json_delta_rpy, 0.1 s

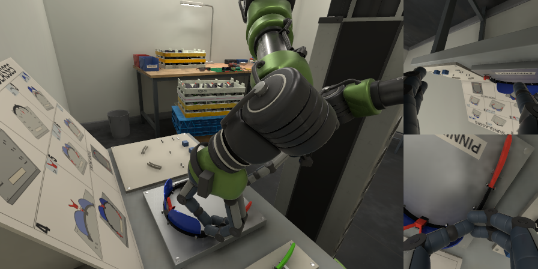R 435 4 20, 4 -3 -100, -38 93 -5, 0, tips 0 -5 127, 12 4 130, -12 5 130. L 243 -70 48, 53 -63 -57, 73 68 -6, 126, tips 0 75 145, 12 -74 147, -12 -74 147. Base. Camera 614 184 313, -59 -69 -43, -77 63 4

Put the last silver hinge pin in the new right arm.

{"right": {"position": {"x": 0.2, "y": -0.3, "z": -0.1}, "grip": 0.08, "thumb": {"thumb_x": 0.0, "thumb_y": -2.8, "thumb_z": 0.4}, "index": {"index_x": 0.0, "index_y": 2.1, "index_z": 0.3}, "middle": {"middle_x": 0.0, "middle_y": 2.5, "middle_z": -0.1}}}
